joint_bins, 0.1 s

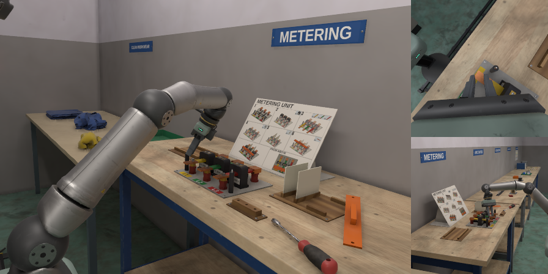R joints 2 40 33 59 6 92 76, 577 239 93, -28 36 -89, 77 64 1, 19. Torso joints 362. Base. Camera -48 -696 385, 58 79 -21, 81 -58 4

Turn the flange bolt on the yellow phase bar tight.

117 137 129 109 110 148 95 45 128 128 128 128
